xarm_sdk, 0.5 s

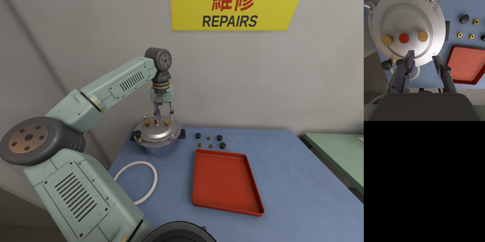R 701 53 230, 1 -1 -100, -8 -100 1, 46. Base. Camera 242 -4 561, 79 -4 -61, -5 -100 0
arm.set_servo_cartesian([700.5, 53.1, 229.7, 179.7, -0.4, -4.4])
arm.set_gripper_position(323)
base.move(0.0, 0.0, 0.0)

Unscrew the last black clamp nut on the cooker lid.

arm.set_servo_cartesian([666.4, 172.1, 220.8, 180.1, -0.1, -10.5])
base.move(-0.1, 0.0, 0.0)
